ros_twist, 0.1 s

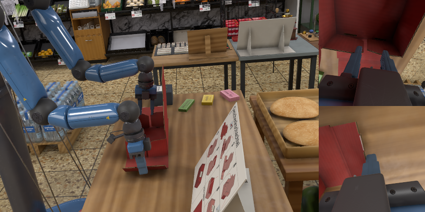R 539 -317 850, 11 -8 -99, 2 -100 8, 0. L 515 95 886, -10 0 -100, -99 -4 10, 43. Base. Camera 722 -1315 1538, -9 91 -41, 99 6 -10

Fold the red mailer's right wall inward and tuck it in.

right_twist: {linear: {x: -0.005, y: 0.165, z: 0.107}, angular: {x: 0.23, y: -0.20, z: 0.02}}
right_gripper: {position: 0.040}
left_twist: {linear: {x: 0.000, y: 0.000, z: 0.000}, angular: {x: 0.00, y: 0.00, z: 0.00}}
left_gripper: {position: 0.044}
cmd_vel: {linear: {x: 0.000, y: 0.000}, angular: {z: 0.00}}
